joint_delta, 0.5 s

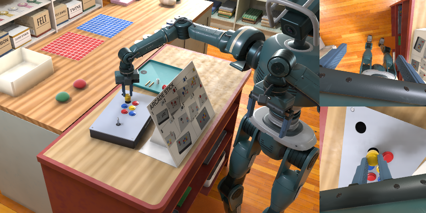R joints 60 85 -76 75 -89 74 -71, 372 -608 106, 0 -1 -100, -87 49 0, 22. L joints 111 38 -75 103 -66 113 -108, 389 149 426, 0 0 -100, 0 -100 0, 110. Torso joints 501. Base. Camera 1182 581 1114, -52 -61 -60, -77 64 2

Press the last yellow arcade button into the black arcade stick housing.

R489496494494503482492490 B500500500
